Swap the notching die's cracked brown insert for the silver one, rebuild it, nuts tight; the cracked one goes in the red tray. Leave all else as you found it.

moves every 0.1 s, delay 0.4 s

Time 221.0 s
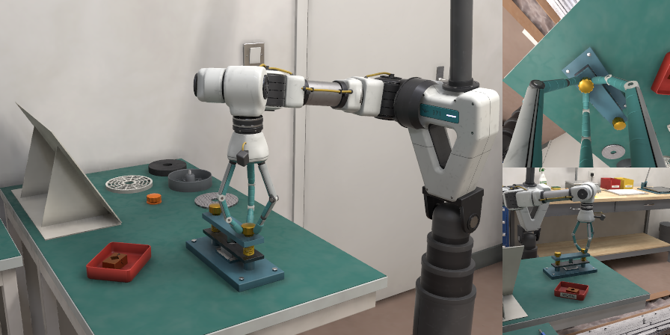C517 R498624546500600500426500567026t500480699i516510699m483510699e509568634

R502499500500576500500
R502499500500575500500
R501499499500575500500
R501498499500575500500e501497500
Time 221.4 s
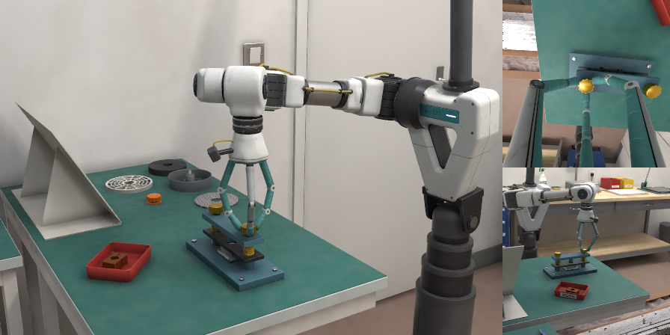C517 R498624547500600500499500600026t500481699i517509699m483510699e509568634

R501498499500575500500
R501498500500575500500t500513496i482490493m518488493
R502499500500575500500t500515496i479489492m520486492
R502499500500576500500t500515495i479488491
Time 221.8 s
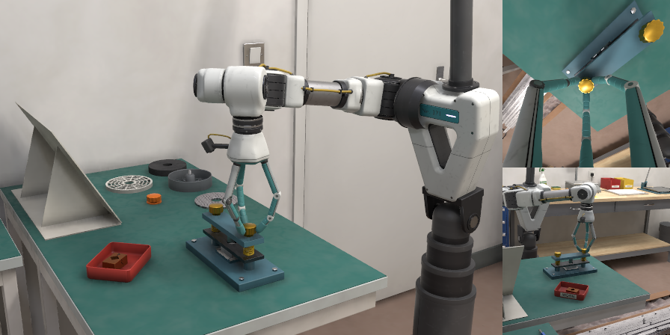C517 R498624547500600500572500569026t500481699i517510699m483510699e509568634

R502499500500576500500t500512496i482490493m517488493
R501498500500576500500t500510497i485492494m514490494
R501498500500575500500i485493495m514490495
R501498500500575500500
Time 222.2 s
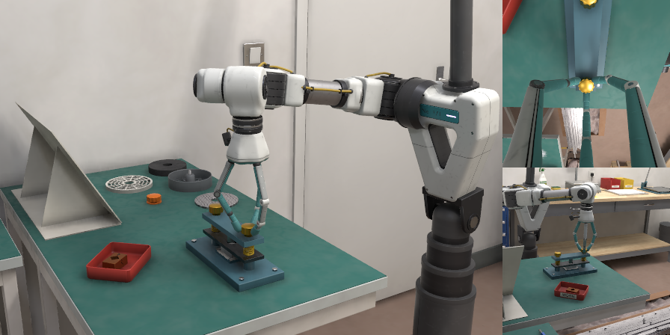C517 R498624546500600500600500504026t500481699i517510699m484510699e509566634

R501499500500571500500
R501499500500553500500
hold
hold
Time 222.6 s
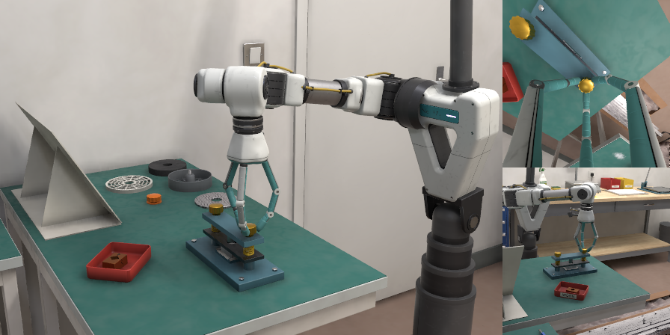C517 R498624546500600500571500429026t500480699i517509699m483510699e509566634

hold
hold
hold
R502498500500497500500t500505499i492496498m507495498
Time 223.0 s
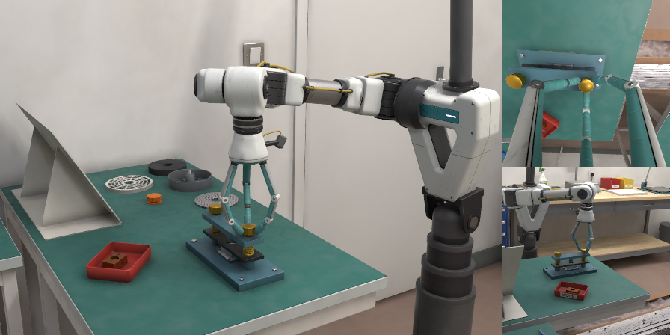C517 R498624546500600500505500400026t500480699i517509699m484510699e509566634

R502498500500493500500t500499500i500500501m500500501
R502498500500483500500i501500500m499500500
R501499500500472500500t500499500i501501500m499501500
R501499500500456501500t500498500i502501499m499501499
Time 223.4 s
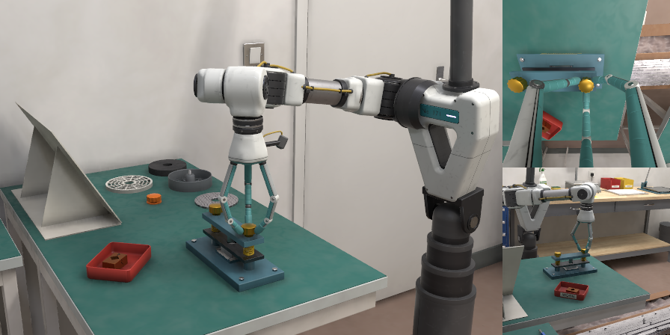C517 R498624546500600500502500400026t500480699i517509699m484510699e509566634

R502499500500443501500t500497500i502501500m498502500
R502499500500434501500t500496500i504501500m497502500
R502499500500430500500t500499500i503501500m497502500
R502499499500428500500t500499500
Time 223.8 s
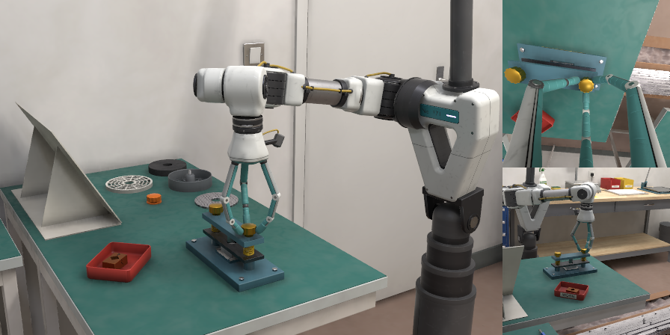C517 R498624546500600500517500401030t500479699i519511700m481510700e509566634

R502499499500428500500
R502499499500427501500t500499500m499500500
R502499500500427501500
R501499500500427501500
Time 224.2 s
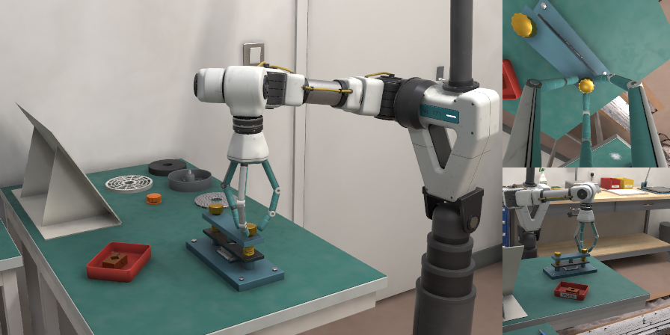C517 R498624547500600499580500440038t500475699i522512700m478513700e509566634

R501498500500427501500
R501498500500427501500
R502499500500427501500
R502499500500428501500
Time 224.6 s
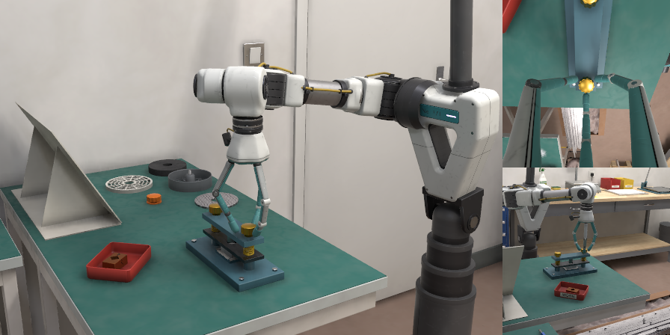C517 R498624546500600500599500515039t500474699i523513700m477513700e509567634

R502499500500428500500
R501499500500428500500
R501499500500427500500
R502499500500427501500
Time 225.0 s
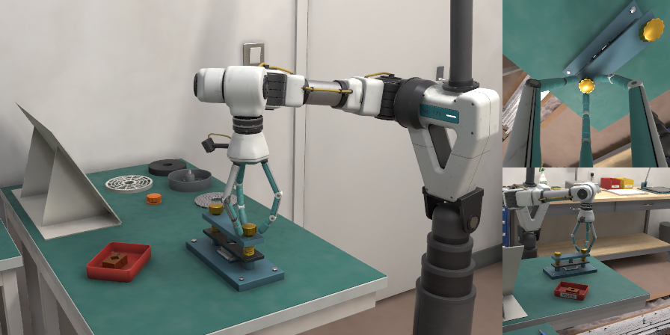C517 R498624546500600500558500581039t500474699i523513700m477513700e509567634

R502498500500427501500
R502498500500427501500
R501498500500427500500
R501499500500427500500
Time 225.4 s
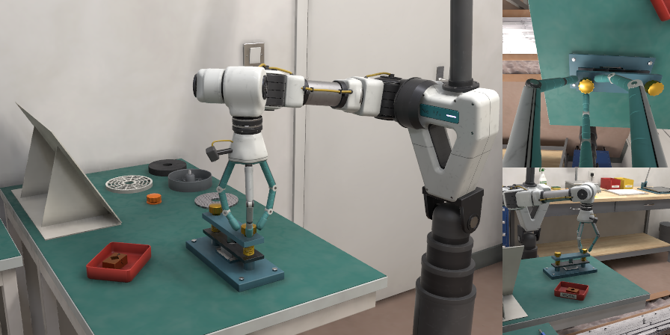C517 R498624546500600500483500599039t500474699i523513700m477513700e509567634

R502499500500428500500
R502499500500428501500
R502499500500428501500
R501499500500427501500
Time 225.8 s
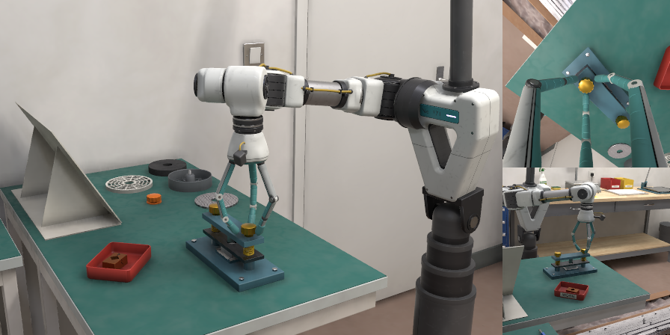C517 R498624546500600500418500557039t500474699i523513700m477513700e509567634

R501499500500427500500
R501499500501427500500
R502499500501431500500
R502499500500449501500
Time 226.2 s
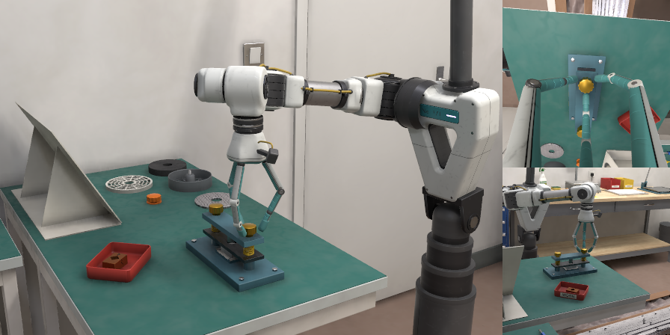C517 R498624546500600499402500482039t500474699i523513700m477513700e509568634

hold
R501499500500488500500
hold
hold
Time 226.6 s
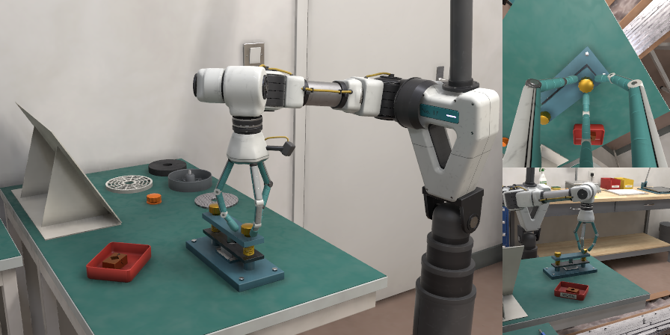C517 R498624546500600500443500418039t500474699i523513700m477513700e509568634

hold
hold
R502499500500501500500t500504501i495498500m505498500
R502499500500502500500
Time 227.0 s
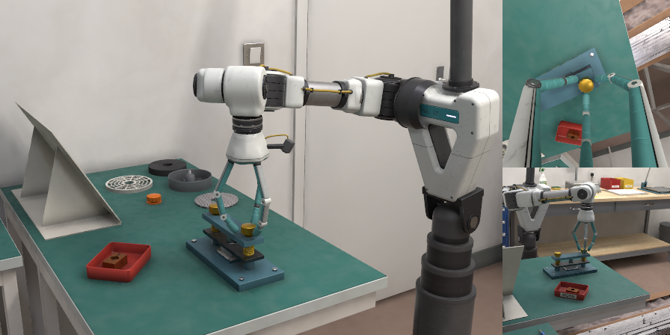C517 R498624546500600500458500409039t500474699i523513700m477513700e509568634

R502499500500505500500t500505500i495498500m505497500
R502499500500508501500t500506500i495497500m505497500
R502499500500513501500t500506500m505497500
R502499500500520500500t500504498i495497498m505497498
R501499500500530500500t500510496i487493495m512492495
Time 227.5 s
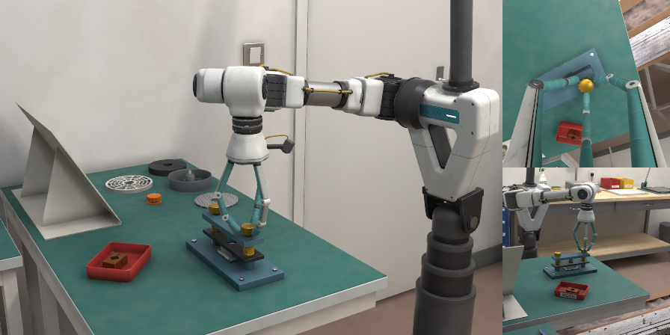C517 R498624546500600500457500410031t500478700i519511700m482511700e509568634

R501499499500541500500t500516494i480489491m520487491
R502498500500554500500t500517494i478489491m521486491
R502498500500564500500m520487492
R502498500500571500500
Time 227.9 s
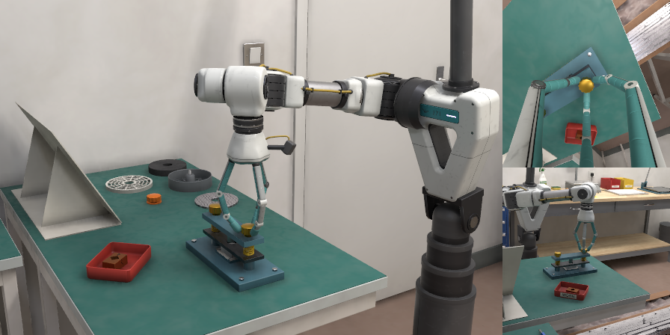C517 R498624547500600500446500416028t500480700i518510700m483511700e509568634

R501498500500574500500t500516495i479489492
R501498500500575500500
R501498500500575500500
R501498500500575500500
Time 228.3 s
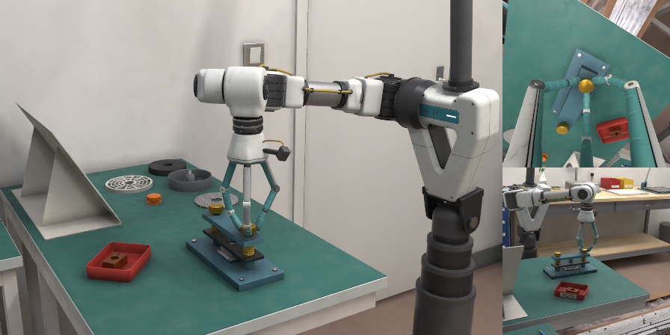C517 R498624547500600500411500454026t500481699i517510699m484510699e509568634

R501498500500575500500
R502498500500575500500
R502498500500575500500
R502498500500575500500
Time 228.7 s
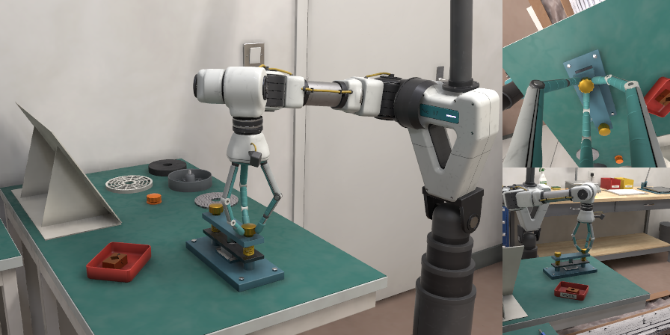C517 R498624547500600500409500542026t500481699i516510699m484510699e509568634

R501498500500575500500
R501498500500575500500
R502498500500575500500m520486491
R502498500500576500500
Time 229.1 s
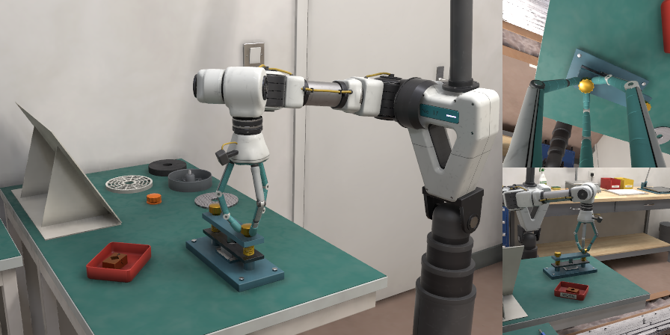C517 R498624546500600500469500595026t500481699i516510699m484510699e509568634

R502498500500576500500e501495499
R502498500500575500500
R501498500500575500500
R501498500500575500500
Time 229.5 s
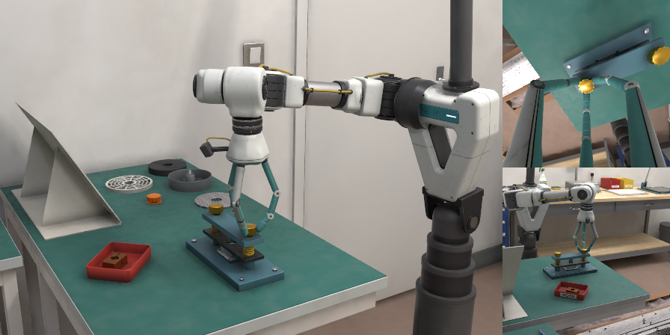C517 R498624546500600500548500588026t500481699i516510699m484510699e509568634

R501498499500575500500
R501498499500575500500
R502498499500575500500
R502498500500576500500
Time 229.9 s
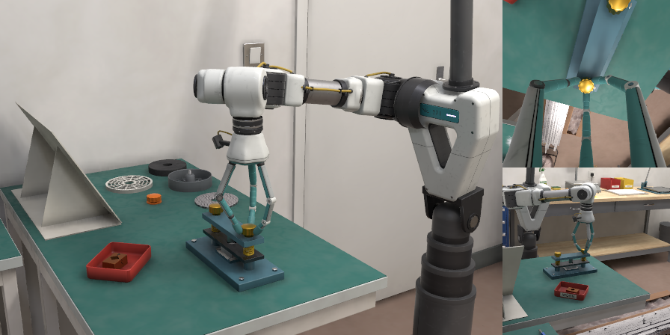C517 R498624547500600500594500534026t500481699i516510699m484510699e509566634

R502498500500576500500
R501498500500575500500
R501498500500571500500
R501498500500552500500
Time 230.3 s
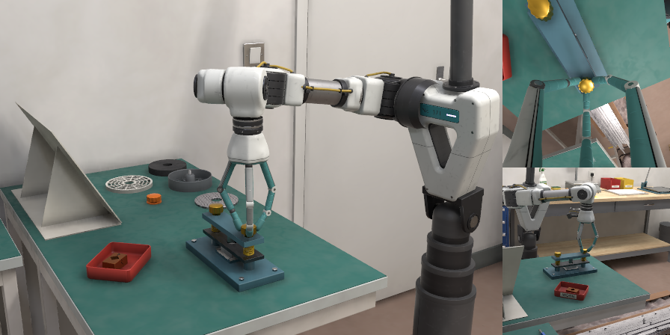C517 R498624546500600500584500446026t500481699i517510699m484510699e509566634

R501498500500531500500
Rt500515495i478490491
hold
hold
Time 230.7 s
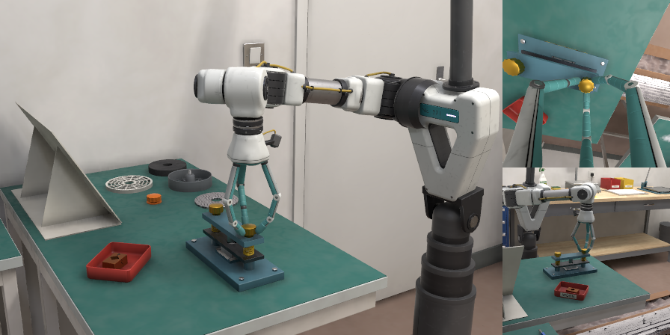C517 R498624546500600500520500402026t500481699i517510699m484510699e509566634

hold
hold
R502498500500497500500t500508498i489495497m510493497
R502498500500492500500t500499500i500500501m500500501
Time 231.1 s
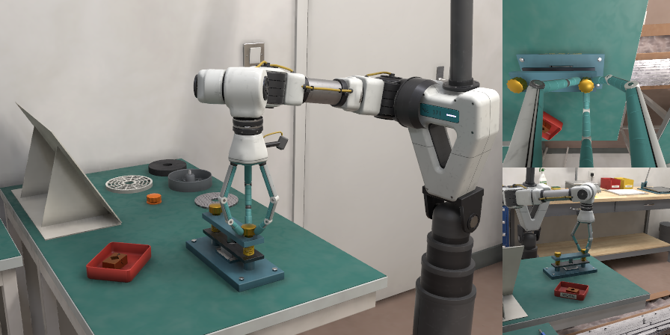C517 R498624546500600500502500400026t500481699i517510699m484510699e509566634

R502498500500483500500i501500500m499501500
R501499500500472500500t500499500i501500500
R501499500500457500500t500498500i502500499m499501499
R502499500500444501500t500497500i502501500m498501500
R502499500500435501500t500496500i504502500m497502500
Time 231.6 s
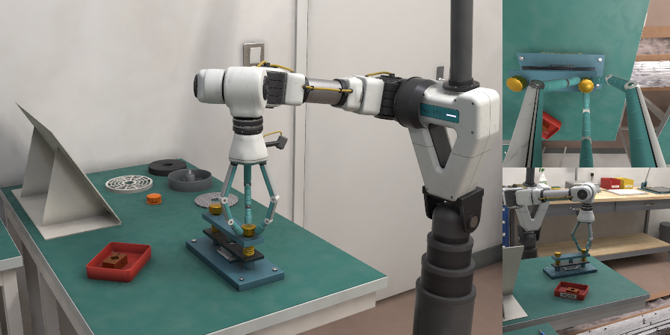C517 R498624546500600500506500400028t500479699i517511700m482510700e509566634

R502499500500431501500t500498500i503501500
R502499500500430500500t500499500i502501500m497502500
R502499499500430500500
R502499499500429501500t500499500
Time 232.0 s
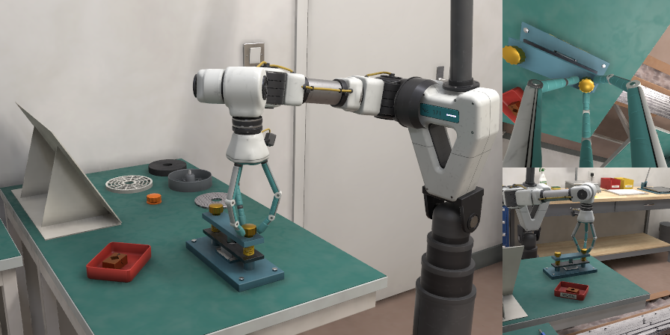C517 R498624546500600500551500414033t500476699i520512700m481511699e509566634

R502498499500429501500
R502498500500429501500
R501498500500429501500
R501499500500429501500
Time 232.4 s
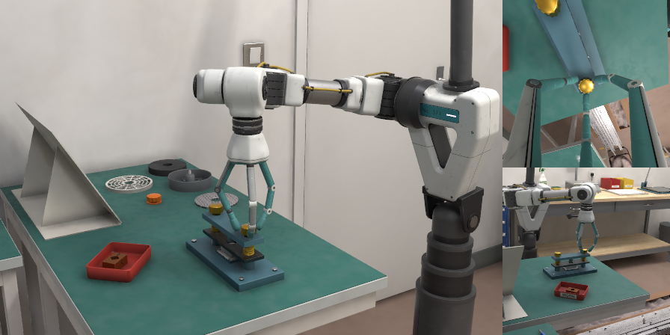C517 R498624546500600500596500472039t500475699i522513700m477513700e509566634

R501499500500429500500
R501499500500430500500
R502499500500430500500
R502499500500430501500
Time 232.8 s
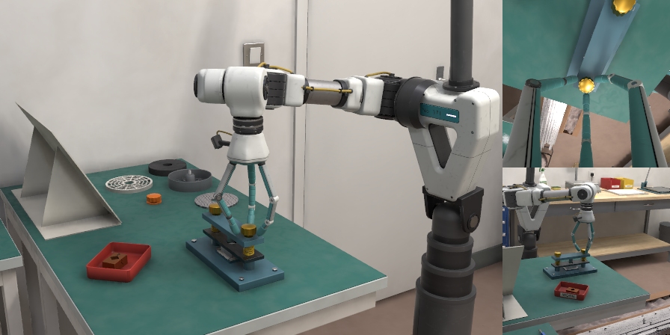C517 R498624546500600500588500548040t500474699i522513700m477513700e509567634

R502499500500429501500
R502499500500429501500
R501499500500429500500
R502499500500429500500
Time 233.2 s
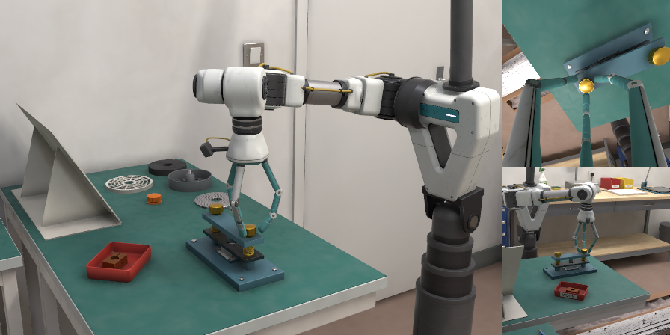C517 R498624546500600500530500595040t500474699i522513700m477513700e509567634

R501499500500429500500
R502499500500429501500
R502498500500429501500
R502498500500430500500
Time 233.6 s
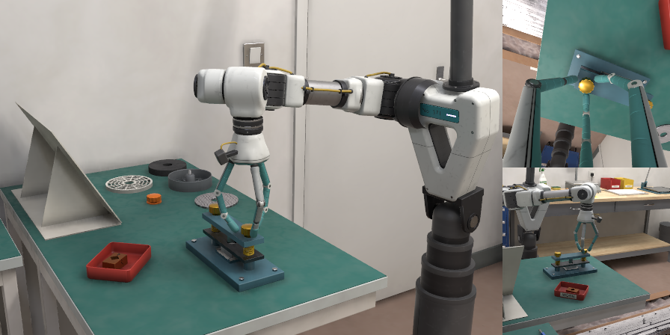C517 R498624546500600500463500593040t500474699i522513700m477513700e509567634

R501498500500433500500
R501499500500451500500
hold
R502499500500488500500
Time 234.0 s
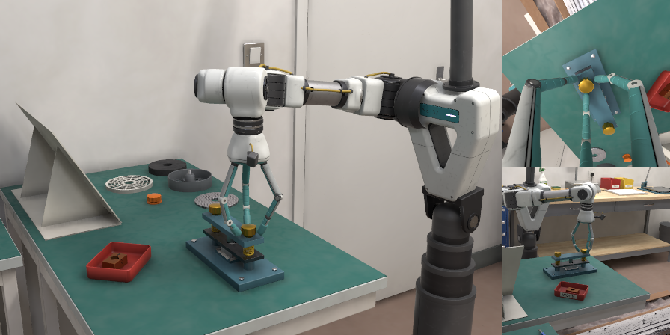C517 R498624546500600500405500531040t500474699i522513700m477513700e509568634

hold
hold
hold
hold
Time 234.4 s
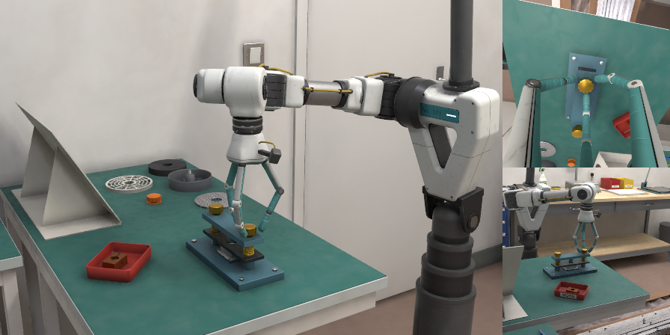C517 R498624546500600500402500481040t500474699i522513700m477513700e509568634

R501499500500501501500t500504500i495497500m504497500
R501499500500503501500
R501499500500505500500t500504500m504497500
R502499500500508500500t500504500i495497500m505498500
R502499500500513500500t500504500m505498500
R502499500500521500500t500501500i498499499m501499499
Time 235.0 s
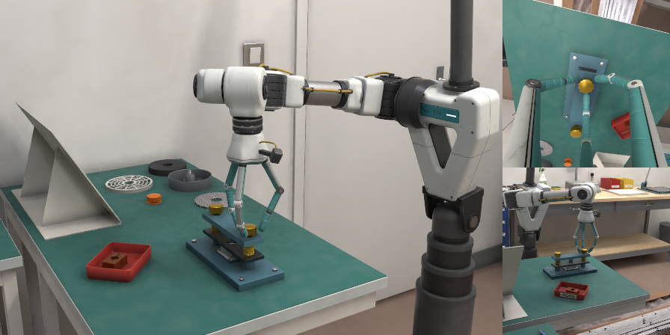C517 R498624546500600500402500479038t500475699i521512700m478513700e509568634

R502499500500536500500t500507498i489494496m510493496
R501499500500551500500t500514495i480490492m518487492
R502499500500562500500t500519493i474487489m524484490
R502498500500568500500
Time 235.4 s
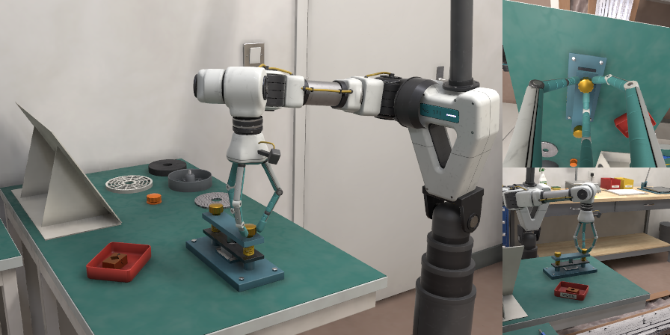C517 R498624546500600500401500485029t500479699i517510700m482511700e509568634

R502498500500570500500t500517494i475488490m523484490
R502498500500570500500
R502498500500570500500
R502498500500570500500
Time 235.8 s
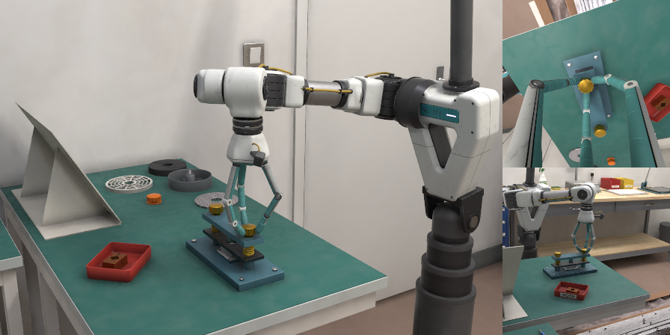C517 R498624546500600500406500533026t500481699i517508699m484510699e509568634

R502498500500570500500
R502498500500570500500
R502498500500571500500i474489490m523483490
R502498500500569500500
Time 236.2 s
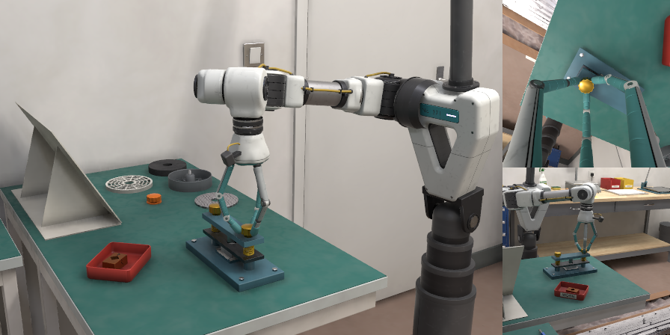C517 R498625546500600500455500589025t500481698i516509699m484511699e509568634

R502498500500559500500
R502498499500547500500
R502498499500538500500
R502498499500534500500
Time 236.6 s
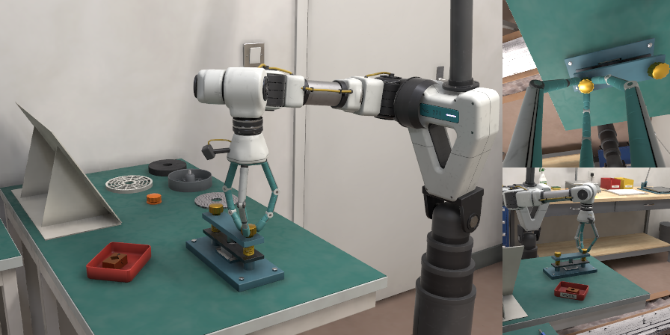C517 R498625547500600500529500596025t500481698i516509699m484510699e509567634

R502498500499533500500
R502498500499532500500
R502498499500532500500i473489490m522482490
R502498499500532500500
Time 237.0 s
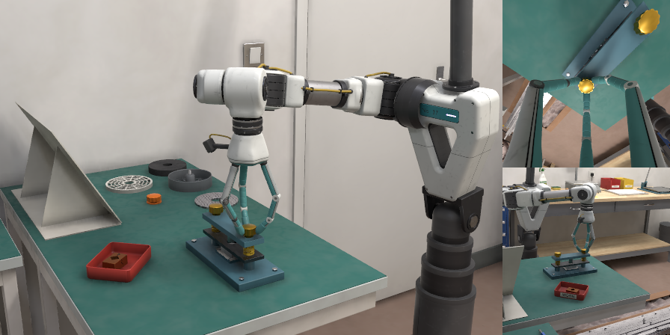C517 R498625547500600500577500564025t500481698i516509699m484511699e509567634

R502498499500532501500
R501498499500532501500
R501498499500532500500
R501498499500532500500
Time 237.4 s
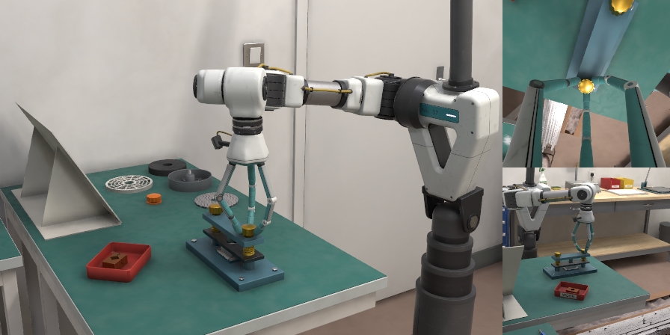C517 R498625547500600500594500533025t500481698i516509699m484510699e509567634

R501498499500532500500
R501498499500531500500t500516495i473491489
R501498499500532500500
R501498500500532500500
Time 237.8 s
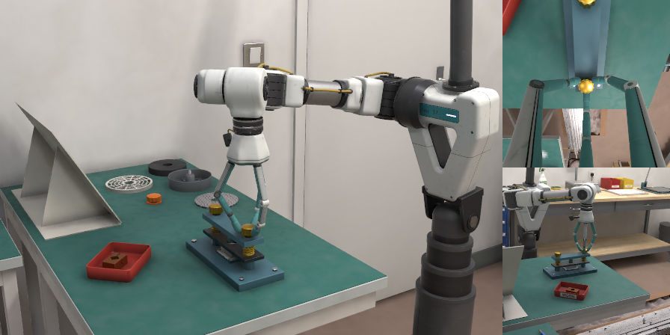C517 R498625547500600500600500498025t500481698i516509699m484510699e509567634

R501498500500532501500m520481490
R501498500500532501500i471493489
R502498500500532501500
R501498500500531500500m519479490
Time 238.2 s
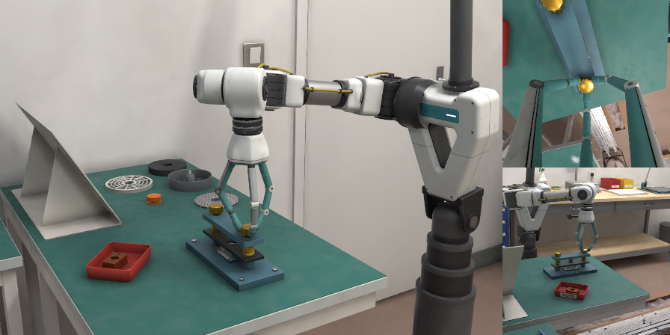C517 R498625547500600500594500465025t500481698i517508699m484511699e509567634

R501498500500526500500
R502498500500520500500i470495489m518477490
R502498500500515500500i469497489m516476490
R501498499500513500500
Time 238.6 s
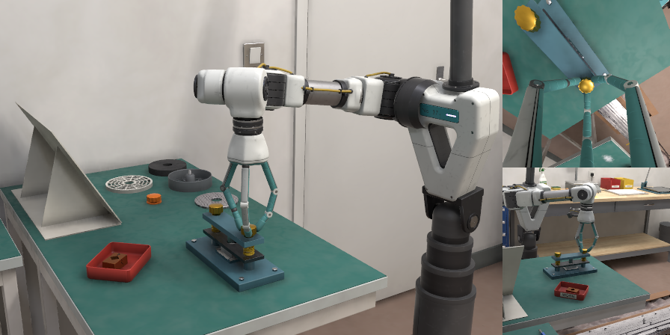C517 R498625546500600500576500435025t500481698i517507699m485512699e509567634

R500498499500512500500i469500490m516473490
R500498499500511500500
R501499500500500500500i468502490m515471490
hold
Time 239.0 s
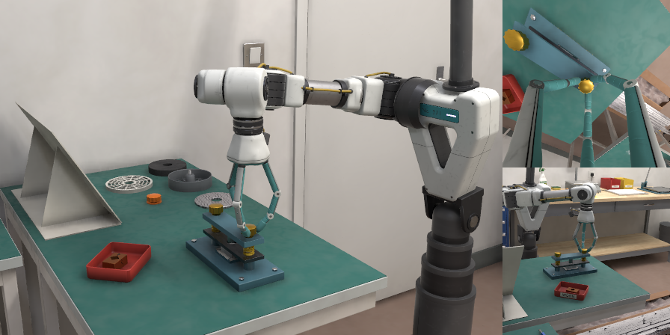C517 R498625547500600500558500419025t500481698i517505699m486513699e509567634

R501499500
hold
hold
Rt501515495i474497491m518478490
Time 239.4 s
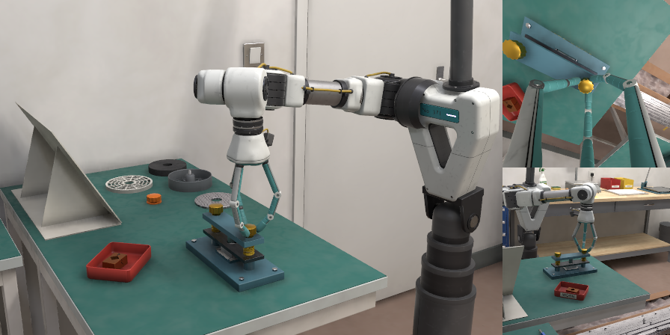C517 R498625547500600500550500413025t500481698i517505699m486514699e509567634

Rt500507498i489499497m508490497
Rt500499500i500501500m499500500
Rt500499500i500501500
Rt500498500i500502500m497500500
Rt500498500i500502500
Rt500496500i502503500m496501500
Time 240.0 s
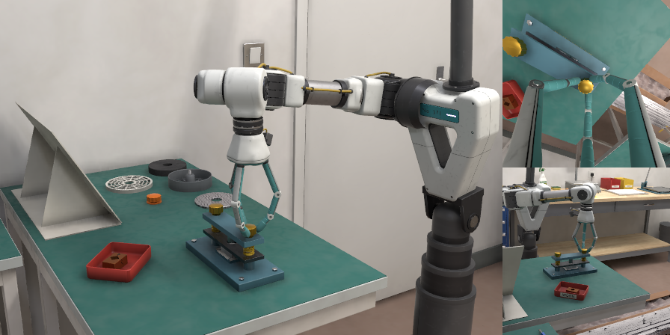C517 R498625547501600500553500415026t500480698i517504699m486514699e509567634

Rt500490501i509510500m491503500
Rt500485501i515513500m486505500
Rt500482501i516512500m484506500
Rt500485500i513509500m486506500
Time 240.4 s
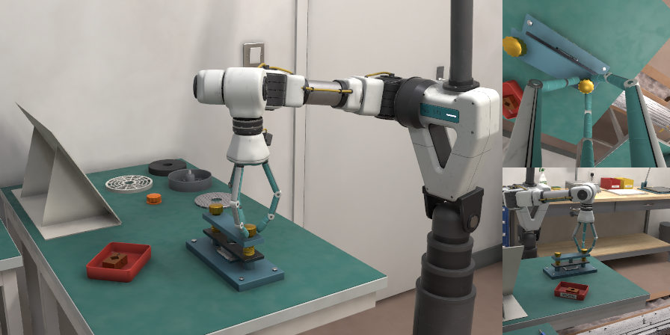C517 R498625547500600500553500415031t500478699i520506699m483515699e509567634

Rt500492500i507505500
hold
Rm498500500
R502498500
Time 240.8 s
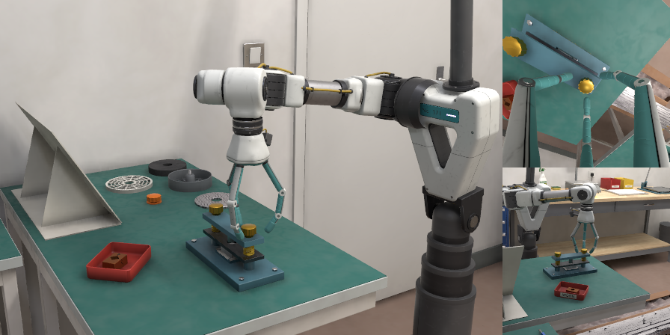C517 R498625547500600500553500415068t500459700i535519699m467521700e509567634

R502493500
R502485500
R503473502499499501500
R505462506
R508461514493494505500
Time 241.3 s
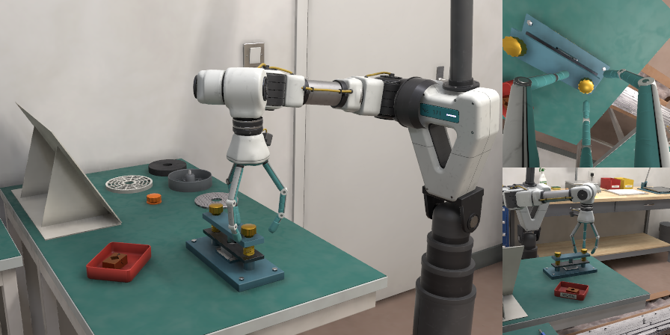C517 R498625547500600500553500415080t500454700i540523699m460523700e509567634

R513466523486488510500
R516475533479483514500
R519480540476480516500
R521483542475479516500
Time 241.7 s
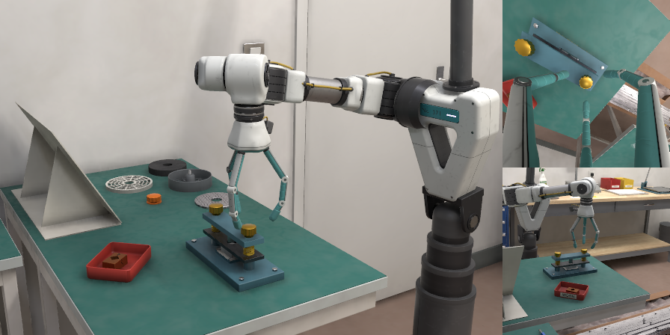C517 R498618547500600500554500416080t500454700i540523699m460523700e509564634

R522485543475478516500
R523487542475478516500
R522487542475478516500
R520488539477480516500
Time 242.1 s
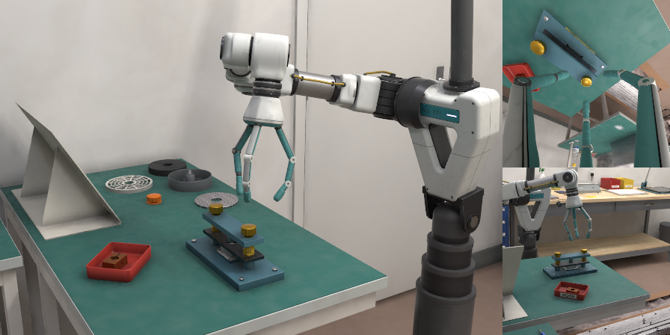C517 R502608556487596476568492428080t500454700i540523699m460523700e503562654

R518489534480482514500
R515492527484486511500
R511493519488490508500
R508496511493494505500
